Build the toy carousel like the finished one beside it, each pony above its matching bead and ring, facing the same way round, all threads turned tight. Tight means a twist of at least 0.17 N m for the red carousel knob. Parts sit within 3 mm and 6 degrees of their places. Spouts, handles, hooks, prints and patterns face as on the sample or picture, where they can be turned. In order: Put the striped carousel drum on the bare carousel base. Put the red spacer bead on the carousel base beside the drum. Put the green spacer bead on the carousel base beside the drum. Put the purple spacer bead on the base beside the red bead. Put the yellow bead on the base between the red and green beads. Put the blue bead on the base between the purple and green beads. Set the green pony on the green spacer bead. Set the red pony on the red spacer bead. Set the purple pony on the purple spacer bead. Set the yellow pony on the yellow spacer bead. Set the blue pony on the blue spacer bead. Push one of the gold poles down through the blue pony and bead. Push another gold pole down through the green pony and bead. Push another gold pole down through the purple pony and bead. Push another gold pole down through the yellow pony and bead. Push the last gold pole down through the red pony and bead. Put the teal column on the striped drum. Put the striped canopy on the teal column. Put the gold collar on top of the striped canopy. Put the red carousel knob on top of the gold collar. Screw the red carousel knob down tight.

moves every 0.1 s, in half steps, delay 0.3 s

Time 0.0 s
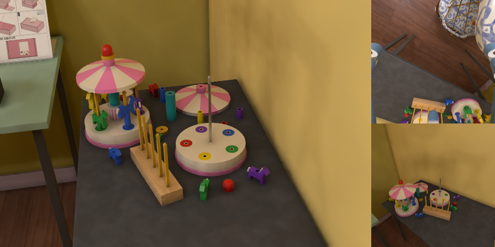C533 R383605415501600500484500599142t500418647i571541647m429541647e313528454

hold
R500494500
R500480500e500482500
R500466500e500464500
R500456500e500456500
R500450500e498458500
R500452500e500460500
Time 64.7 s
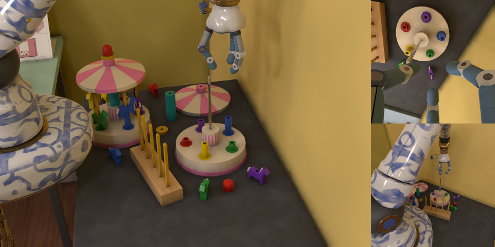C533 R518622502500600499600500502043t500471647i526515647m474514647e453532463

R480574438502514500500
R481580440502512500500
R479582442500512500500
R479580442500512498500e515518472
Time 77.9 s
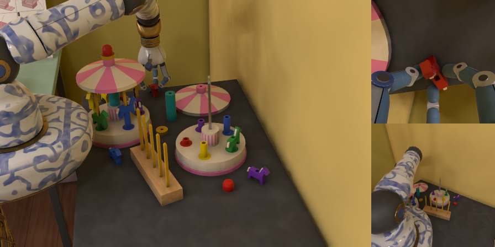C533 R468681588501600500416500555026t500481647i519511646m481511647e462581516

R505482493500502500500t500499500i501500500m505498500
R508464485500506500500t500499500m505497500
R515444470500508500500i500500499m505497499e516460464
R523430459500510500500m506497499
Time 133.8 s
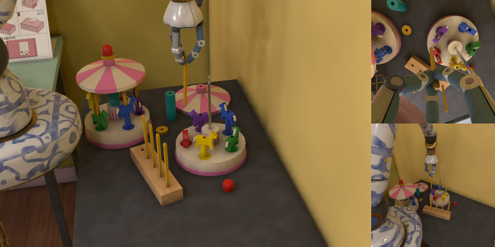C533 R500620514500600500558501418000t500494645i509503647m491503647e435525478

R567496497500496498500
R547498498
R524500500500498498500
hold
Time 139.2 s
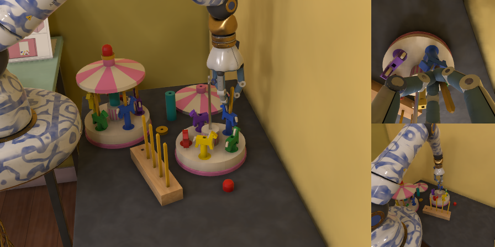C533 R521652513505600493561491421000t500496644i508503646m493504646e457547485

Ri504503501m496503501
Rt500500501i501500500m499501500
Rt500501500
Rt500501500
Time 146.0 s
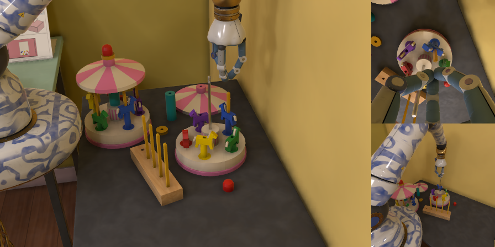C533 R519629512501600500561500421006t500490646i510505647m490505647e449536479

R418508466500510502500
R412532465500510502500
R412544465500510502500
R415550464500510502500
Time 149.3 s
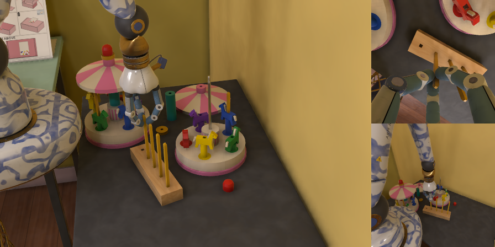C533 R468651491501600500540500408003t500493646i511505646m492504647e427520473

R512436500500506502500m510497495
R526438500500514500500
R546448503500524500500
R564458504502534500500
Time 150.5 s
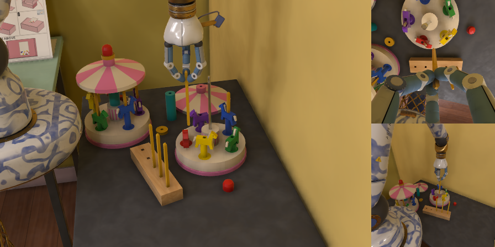C533 R500622493501600502482502402001t500494645i510504646m492503646e432523473

R562516502502532498500
R542514503500522498500i490497495
R520508501500512498500
R506502501500504498500
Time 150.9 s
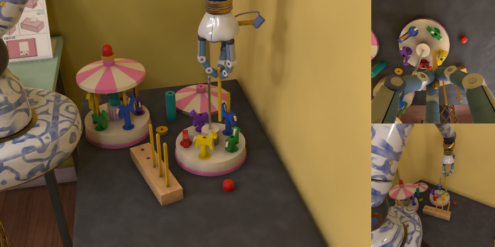C533 R519623494501600503452503413001t500494645i510504646m492503646e445533476

hold
hold
R498512498
R497524495
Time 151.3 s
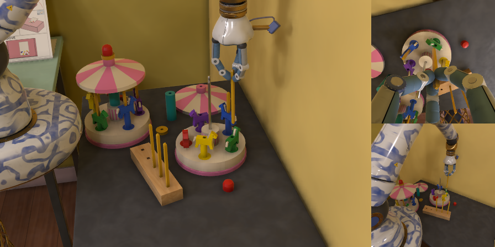C533 R523625495502600503445503417001t500494645i510505646m492503646e447534477

R495532493e506506491
R495534493e508506491
R497530495e507506497
R498526500m511498494e506506499
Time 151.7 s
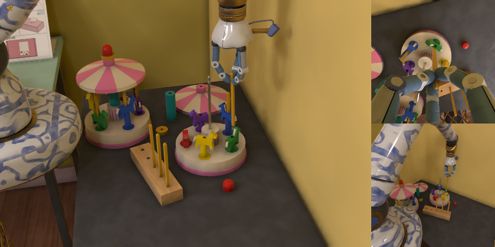C533 R522628494502600503445503417001t500494645i510505646m492503646e448535476

R498520500
R500514500
hold
hold
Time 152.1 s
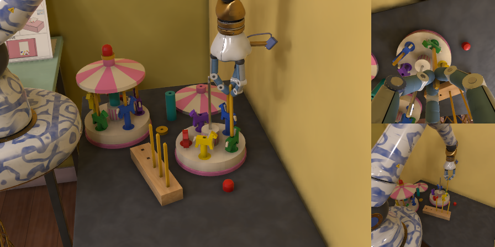C533 R522635493502600503445503417001t500494645i510505646m492503646e449537475

hold
hold
R502506502498500502500
R505512507495500503500
R507520507493500505500
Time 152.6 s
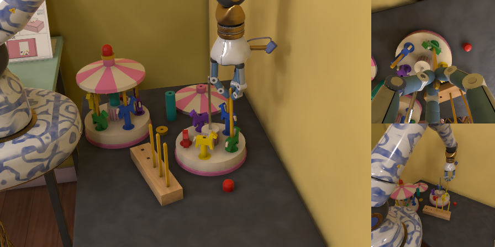C533 R522636493502600503445503417001t500494645i510505646m492503646e450537476

R505528505i489497495
R503530505498500502500
R502530502
R500526500
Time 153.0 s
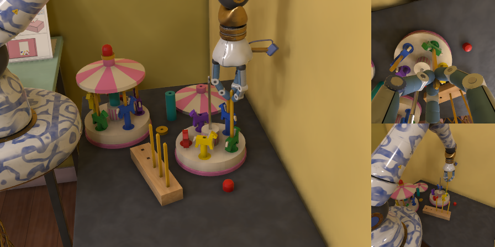C533 R523639494500600499445499417001t500494645i510505646m492503646e453541478

R500518500i490496495
R500510500t500503499
Rt500503498i490496495m509496495
hold
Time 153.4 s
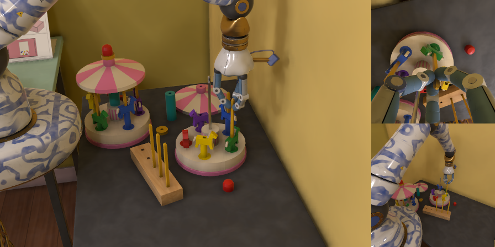C533 R523645495499600498445498417000t500496645i510505646m493503646e455543479

hold
R498502500
R496500501t500502499
R495498503
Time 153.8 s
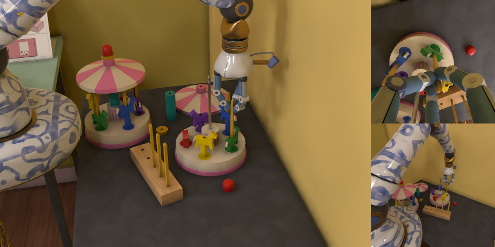C533 R523646495499600498445498417000t500496644i510504646m493502645e455544479

R497496504
R497496504t500500503i498499501m504500501
R495496505
R495496503i496499501
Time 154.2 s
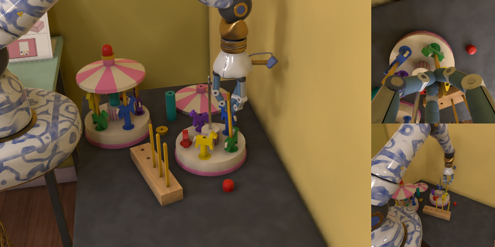C533 R522646495499600498445498417000t500496644i508504645m492503646e455543479

R498498502i494498499
R498502502t500504498i493497496m510496495
Rt500503498i494497496m509496495
Rm509497496
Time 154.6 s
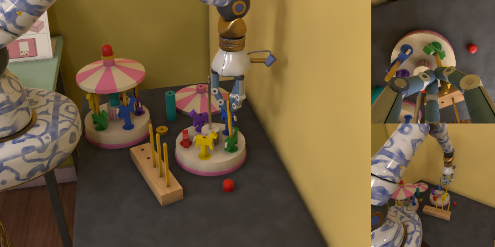C533 R522645496499600498445498417001t500495647i509504648m491504649e454542480

Rt500504498i493497496m510496495
Rt500503498i493497497m509496496
R500490500m509497495
R500476500i494497497
R500466500
R498462498m508497496
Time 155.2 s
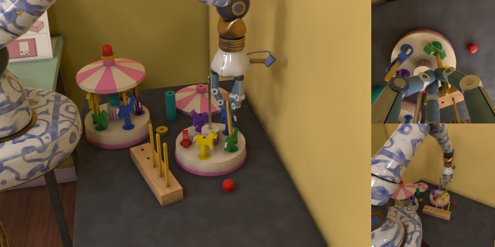C533 R522646496499600498445498417000t500496646i508505648m492504649e454542480

R495468491t500502498
R492480485502500498500
R491488482
R491496482502500498500i495498497m507498496
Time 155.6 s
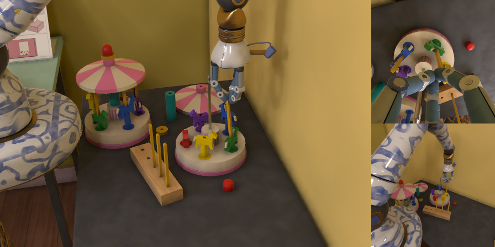C533 R521638496499600498445498417000t500496646i508504648m492504648e451539479

R494498489
Rt500502499
hold
hold
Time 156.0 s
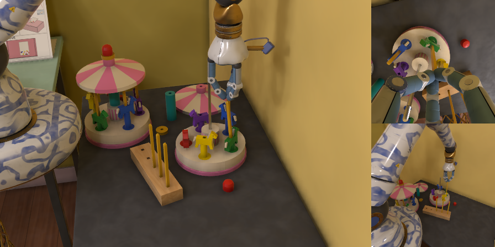C533 R519636492501600500445501416000t500495646i508504647m492504648e449536477

R500506500
R502510502
R504512503t500501499m507499497
R506510503
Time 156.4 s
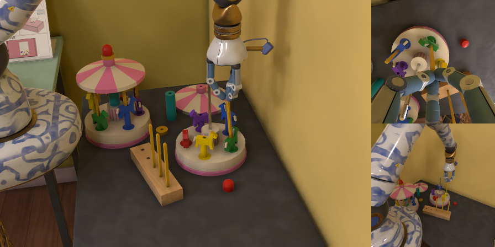C533 R519637492501600500445501416000t500495646i508504647m492504648e449536477

R509504506i495499498
R511502506t500505498i493497497m508496496
R509506506i493497496
R510508504t500506498i493496496m508495495
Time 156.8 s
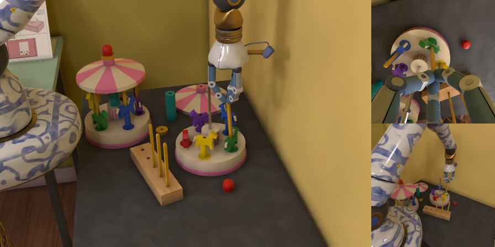C533 R521638493501600500445501417000t500495645i507504646m494504647e450538477

R508516503
R504524501t500506498m508495496
R500530500
R498534500m509495496
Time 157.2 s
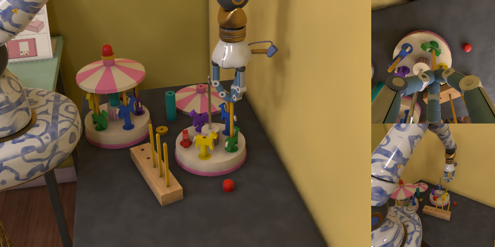C533 R523639494501600500445501416000t500496646i506504646m495504646e452540478

R500532500i493496496
R500526498t500506498i492496496m510494495
R498520498
hold
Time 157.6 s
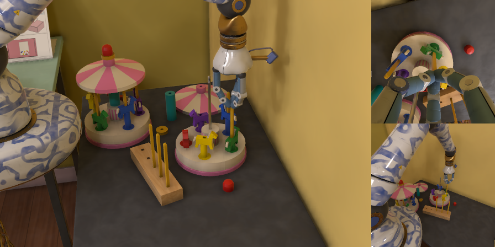C533 R523643494501600500445501416000t500497646i506504646m494504647e453541478

hold
R500500498
R498482498t500503498i494496497m507496496
R498460498t500500499i498499499m503498498
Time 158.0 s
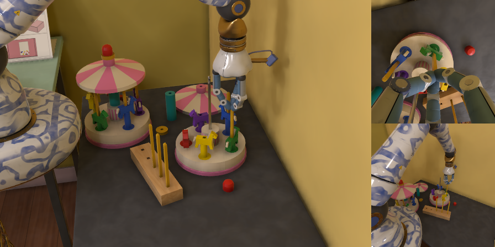C533 R523645494501600500445501416000t500498646i507504646m494503647e454542478

R493442495500498500500t500496500i503501500m498500499
R480448487500490500500t500491500i507504500m494503499
R465462478500480500500t500487500i511506500m491505499
R447482467500468500500i508505500e458462469
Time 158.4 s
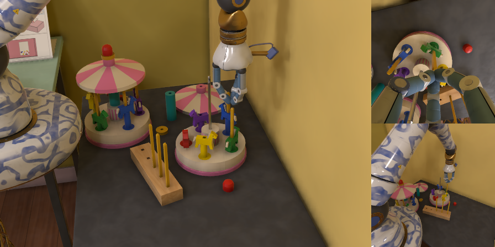C533 R522637493501600500446501416000t500495647i508505647m492504648e451538478

R428502460500460502500t500493500i504502500e455460464
R415516460500454502500
R408522467500450502500
R403524474500450502500
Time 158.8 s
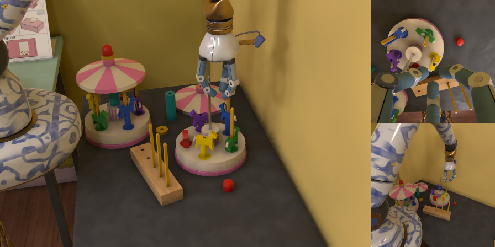C533 R510632486501600500466500406021t500482647i517510647m485509647e441529472

R401524484500450500500
R404522494500454502500
R413520500500458502500
R433516503500466502500
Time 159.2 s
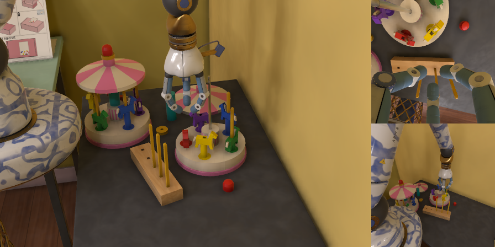C533 R489638481502600500504500400022t500481647i517510647m484509647e429521468

R451510502500476502500
R473506502502488502500
R492502501
hold
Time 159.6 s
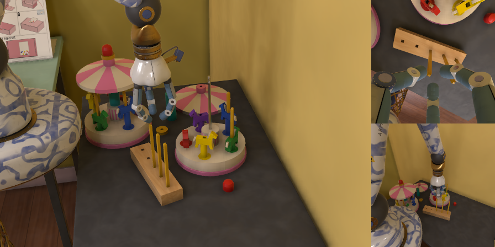C533 R474641481502600500530499405022t500481647i517510647m484509647e421518469

hold
R500504500
R500508500
R502514500
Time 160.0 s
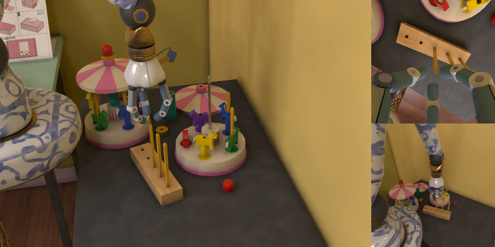C533 R473642481501600500531500405022t500481647i517510647m484509647e421518468

R500522500498502500500
R500530500
R500534502500500500500t500503500i497498500m504498499
R500528500t500505500i495497500m506497499
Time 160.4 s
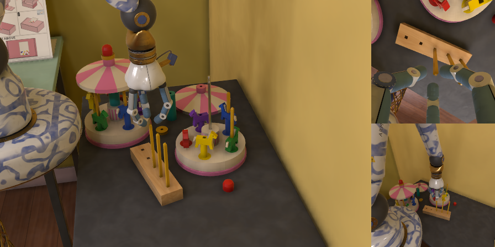C533 R473645481501600500531500405022t500481647i517510647m484509647e424519469

R500516500t500505500
R500508500t500505500i495497500m504498500
Rt500505500i495497500m504498500
Rt500505500i495497500m504498500
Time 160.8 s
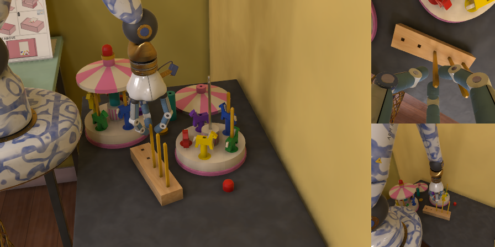C533 R473651481500600500531500405013t500486647i513507647m488507646e429521469

Rt500505500i497498500m502499500
Rt500505500i499500499m500500499
Rt500502500i496499498m502499499
R500498500t500502498i492496496m507497497
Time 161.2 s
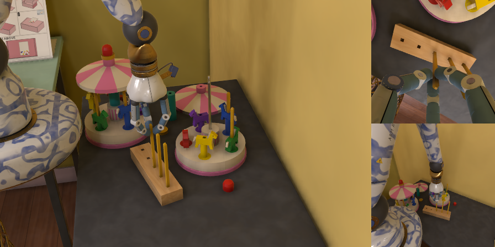C533 R473651481501600500531500405004t500491647i510505648m490505647e429521469

R500486500t500505496i488494494m511494495
R500470500t500506496i488494494m512494494
R500452502i489495494
R503440505m511496494
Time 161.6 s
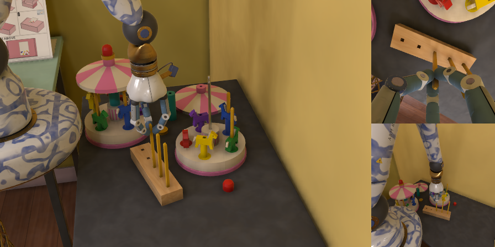C533 R473651481501600500531500405002t500493646i509504647m490505647e429521469

R512438514
R522442528
R535452544i489496494e499502504
R548460556
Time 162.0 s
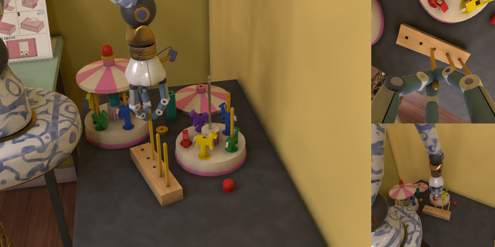C533 R474638483501600500531500405001t500494645i509503647m491503646e419517470

R556464564
R557468570500498500500
R559472572
R559476572
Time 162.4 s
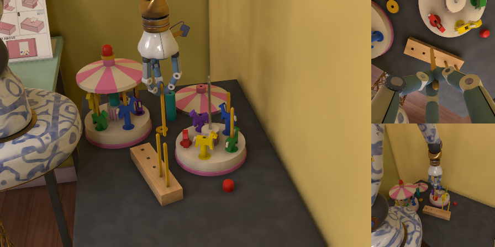C533 R482629493501600500531499405001t500494645i509503647m491503646e420517471

R557482570
R552490563
R541498549
R529502535
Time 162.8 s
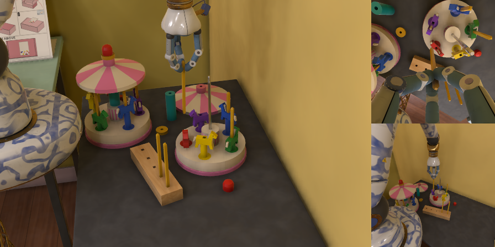C533 R497623511500600499531499405001t500494645i509503647m491503646e433524477

R515502519
R503502505502498500500
hold
Rt500504498
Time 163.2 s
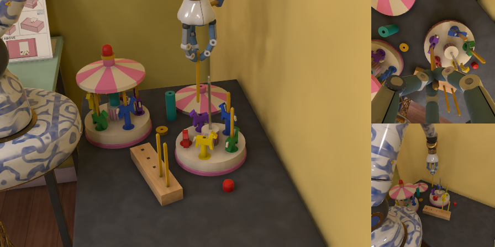C533 R503623519500600500531500405001t500494645i509503647m491503646e439529481

R500500500498500498500
R503502496496498497500
R507504495494496497500
R509506493492494497500
